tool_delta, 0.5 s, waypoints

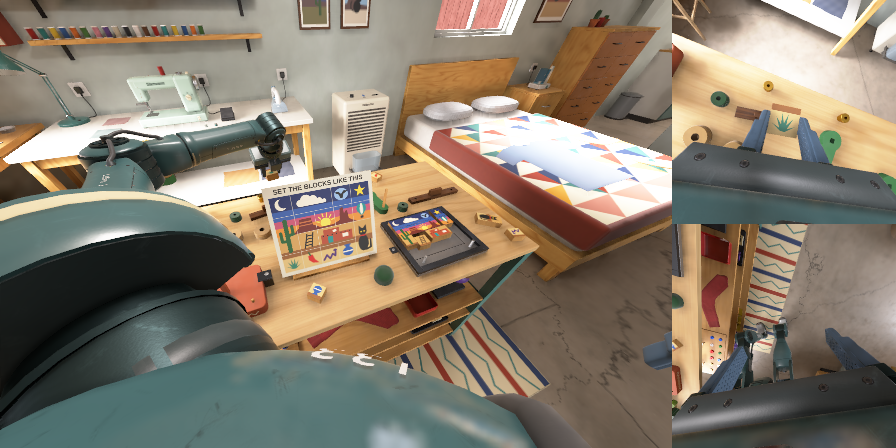R 375 252 33, 0 100 0, 77 0 -64, 110. L -218 393 664, -26 84 47, 87 -1 49, 39. Base. Head 39 44. Camera 571, 0 69 72, 100 0 0

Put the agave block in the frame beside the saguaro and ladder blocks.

R500500500 L463567423508500488490 B500500500
